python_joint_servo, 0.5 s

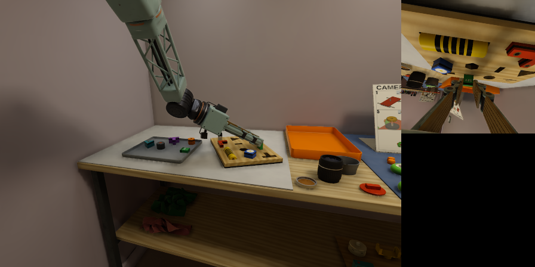R joints -4 69 70 -86 53 -47, 1129 -184 61, 41 -76 -50, 89 45 3, 31. Torso joints 144. Base. Camera 323 -232 327, 91 31 -29, 32 -95 -4
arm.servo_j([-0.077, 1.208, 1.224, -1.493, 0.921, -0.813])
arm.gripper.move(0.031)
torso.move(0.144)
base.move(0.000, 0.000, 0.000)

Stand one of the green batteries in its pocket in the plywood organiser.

arm.servo_j([-0.075, 1.220, 1.219, -1.494, 0.912, -0.813])
arm.gripper.move(0.026)
